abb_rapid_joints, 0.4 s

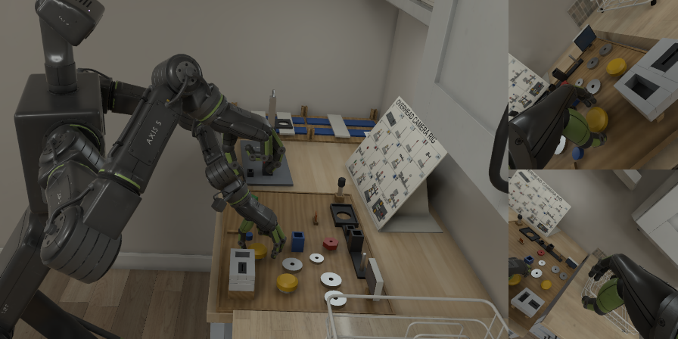R joints 125 87 -75 123 87 -95 39, 367 -382 1252, 18 -2 -98, 98 -10 18, 40, tips 15 19 124, 24 74 125, 6 74 125, -10 40 66, -22 39 60. L joints 80 -7 -98 82 45 -68 74, 454 -190 913, 0 0 -100, -90 45 0, 63, tips 15 -8 124, 24 -86 125, 7 -86 125, -10 -40 66, -21 -39 59. Torso joints 452. Base. Camera 126 -1154 1667, 27 85 -46, 96 -27 5
T_ROB_R: MoveAbsJ [124.8,86.9,-75.1,122.8,87.4,-94.8,39.4], vmax, fine, tool0;
T_ROB_R: g_MoveTo 40.2;
T_ROB_R: Set_thumb [15.4,19.2,124.1];
T_ROB_R: Set_index [23.5,74.4,125.4];
T_ROB_R: Set_middle [6.4,74.3,125.4];
T_ROB_R: Set_ring [-9.6,40.1,66.1];
T_ROB_R: Set_little [-21.6,39.0,59.5];
T_ROB_L: MoveAbsJ [80.0,-6.8,-98.2,82.4,45.0,-68.1,73.7], vmax, fine, tool0;
T_ROB_L: g_MoveTo 63.1;
T_ROB_L: Set_thumb [14.6,-7.6,124.2];
T_ROB_L: Set_index [23.8,-85.7,125.3];
T_ROB_L: Set_middle [6.8,-85.8,125.0];
T_ROB_L: Set_ring [-9.7,-40.2,66.0];
T_ROB_L: Set_little [-21.5,-39.2,59.5];
Set_torso [452.5];
Set_base [0.0,0.0,0.0];

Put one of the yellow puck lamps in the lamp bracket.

T_ROB_R: Set_thumb [15.4,19.3,124.1];
T_ROB_R: Set_index [24.0,74.8,125.4];
T_ROB_R: Set_middle [6.4,74.9,125.4];
T_ROB_R: Set_ring [-9.6,40.0,65.5];
T_ROB_R: Set_little [-21.3,39.1,58.9];
T_ROB_L: MoveAbsJ [80.0,-6.8,-98.2,82.4,45.0,-68.0,73.8], vmax, fine, tool0;
T_ROB_L: g_MoveTo 30.2;
T_ROB_L: Set_thumb [14.6,-21.5,124.3];
T_ROB_L: Set_index [23.9,-73.3,125.4];
T_ROB_L: Set_middle [6.3,-73.4,125.2];
T_ROB_L: Set_ring [-9.8,-40.2,65.8];
T_ROB_L: Set_little [-21.1,-39.1,59.3];
